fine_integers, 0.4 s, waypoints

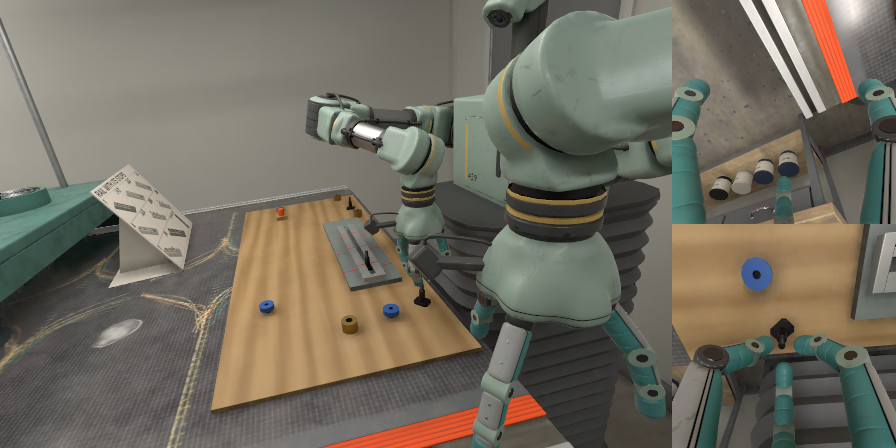R 291 92 74, 0 0 -100, -58 -81 0, 24, tips 0 -20 147, 17 10 147, -17 10 146. L 345 463 175, 0 0 -100, 0 -100 0, 142, tips 0 82 147, 71 -41 147, -71 -41 147. Base. Camera 530 668 436, -14 -92 -36, -98 19 -12
29057,9231,7409,29873,-9643,2,2351,0,-1973,14661,1701,992,14695,-1719,993,14648,34473,46285,17540,-31390,-2,-3,14210,0,8201,14657,7108,-4105,14653,-7106,-4109,14653,0,0,0

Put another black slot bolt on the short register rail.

29012,9398,5786,29843,-9799,37,2396,0,-1981,14577,1686,994,14699,-1722,991,14626,34467,46358,17500,-31437,-11,31,14210,0,8201,14657,7108,-4106,14653,-7106,-4109,14653,8,6,1
